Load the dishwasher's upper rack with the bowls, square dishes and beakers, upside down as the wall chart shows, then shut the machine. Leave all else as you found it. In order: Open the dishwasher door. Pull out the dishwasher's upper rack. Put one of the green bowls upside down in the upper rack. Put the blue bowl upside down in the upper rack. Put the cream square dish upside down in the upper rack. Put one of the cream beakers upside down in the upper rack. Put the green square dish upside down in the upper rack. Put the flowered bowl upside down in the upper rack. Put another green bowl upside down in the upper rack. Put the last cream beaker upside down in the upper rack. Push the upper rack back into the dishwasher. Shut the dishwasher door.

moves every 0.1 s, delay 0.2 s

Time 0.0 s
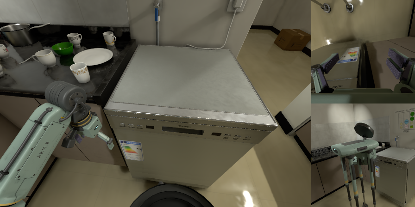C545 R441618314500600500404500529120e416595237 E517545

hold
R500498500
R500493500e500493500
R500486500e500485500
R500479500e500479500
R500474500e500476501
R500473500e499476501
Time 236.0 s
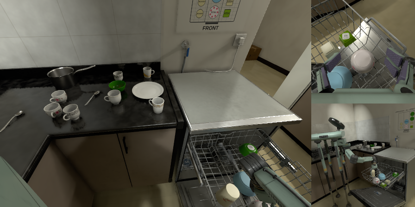C539 R622662288554577465446501416113e596588223 E532539

hold
hold
hold
R497495504500498500507
R494488508500496500500e502484506
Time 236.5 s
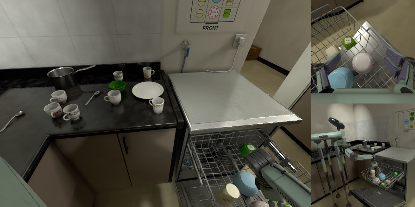C539 R622659288554577465446500416113e596585223 E532539

R489478515500492500500
R485469520500489499500e502468510
R481462526500486499500e501465513
R479457529500485499500e499457516
R477458529500484499500e497461515
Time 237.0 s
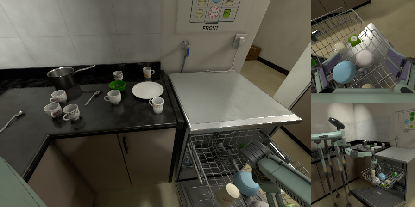C539 R616645296560576475460501408120e597572227 E532539

R476457530500483499500e496466512
R474460531500483499500e496474512
R473460532500482499500e495476513
R471462532500481499500
R469463532501480499500
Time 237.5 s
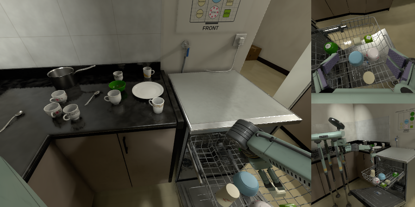C539 R603624312566575494490502401120e595555234 E532539

R468467533501479499500e498492511
R467470535501478499500e499496513
R465474536501478498500
R463476537501477498500
R462481537501476499500
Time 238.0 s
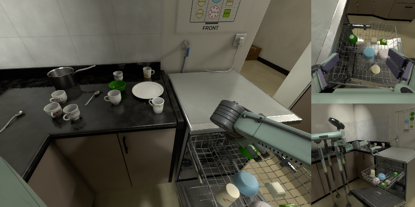C539 R585606331565573522529503404120e593549242 E532539

R461484538502476499500
R460489539502476499500e498498521
R459492540502476499500e497499523
R457494541502475499500e497503526
R457497541502476499500e498505526
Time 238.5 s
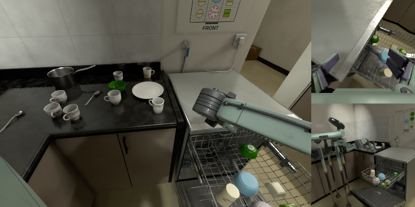C539 R564598351552571549566503425120e592547253 E532539

R458499539501478499500
R457500539501478500500
R455500539502478500500
R456500537502479500500
R455500537502480500500e491507531
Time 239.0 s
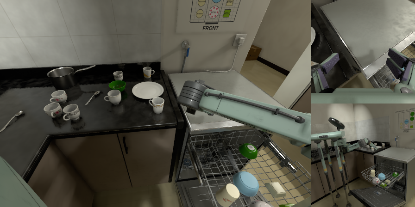C539 R541597372529569567591503458120e590551269 E532539

R456501535502481500500e489505530
R454501534502481500500
R453501533502481500500
R453502532502482500500
R452503530502483500500
